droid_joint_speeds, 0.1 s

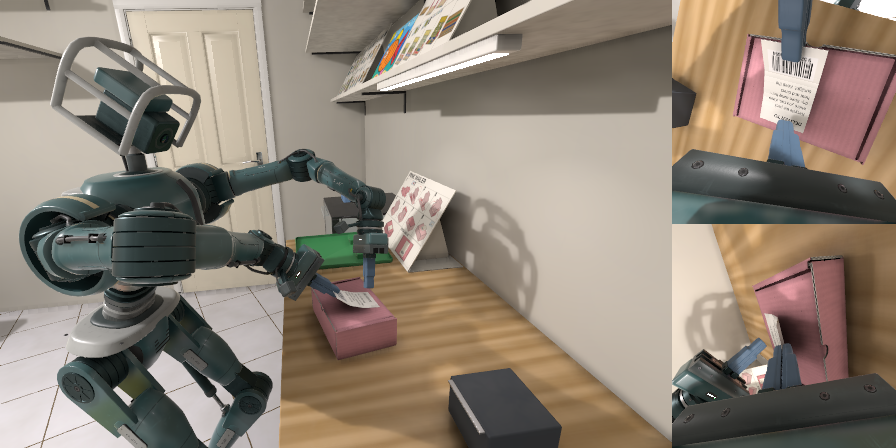R joints 105 30 -116 125 -146 59 5, 471 -18 116, 69 34 -64, -58 -26 -77, 0. L joints 103 20 -113 72 -54 62 67, 551 35 108, -2 -38 -92, -44 83 -34, 0. Torso joints 325. Base. Camera 591 -708 500, -14 94 -30, 99 14 -5

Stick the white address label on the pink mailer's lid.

[-0.17, 0.00, -0.05, 0.01, -0.24, 0.05, 0.08, 1.00, -0.13, -0.17, -0.02, -0.18, -0.02, -0.08, -0.03, 1.00, 0.000, 0.000, 0.000, 0.00]
